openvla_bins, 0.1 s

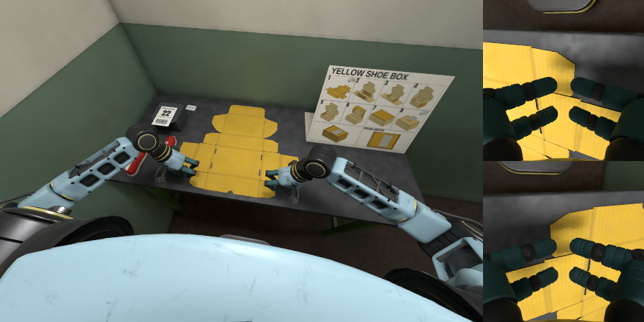R 125 95 596, -34 43 84, -93 -30 -22, 12, tips 19 -14 110, 19 14 109, -19 14 109, -19 -14 109. L -200 50 623, 34 51 79, -93 4 37, 12, tips 19 14 109, 19 -14 109, -19 -14 109, -19 14 109. Base. Camera 599, 0 -50 -87

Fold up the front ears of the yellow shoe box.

128 128 128 128 128 128 27 128 128 128 128 128 128 128 128 128 128 128 128 128 128 128 128 128 128 27 128 128 128 128 128 128 128 128 128 128 128 128 128 128 128
